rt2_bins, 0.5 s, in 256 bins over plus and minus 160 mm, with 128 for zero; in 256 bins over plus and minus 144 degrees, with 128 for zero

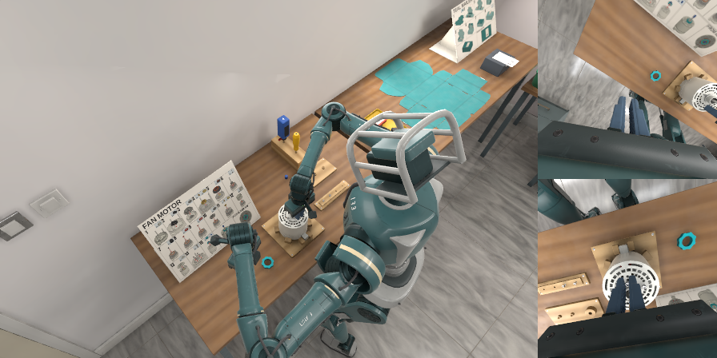R 317 25 937, 0 0 -100, 26 96 0, 8. L 321 332 1079, 0 0 -100, 10 -99 0, 9. Base. Camera -11 625 2147, 35 -46 -82, -83 -56 -4

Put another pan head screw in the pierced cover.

0 128 128 124 128 128 128 255 128 128 128 128 128 128 233 128 128 128
